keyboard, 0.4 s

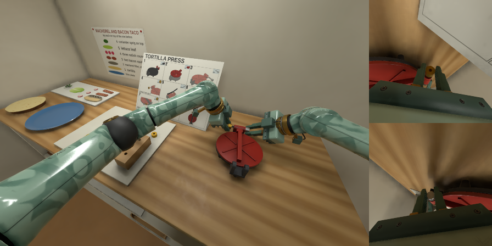R 274 369 396, -49 68 54, -29 46 -84, 19. L 187 364 423, 55 82 15, 31 -37 88, 24. Base. Head 11 40. Camera 406, 0 64 77, 100 0 0

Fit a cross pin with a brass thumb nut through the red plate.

R> i7 l3 x19 L> d7 s3 x24
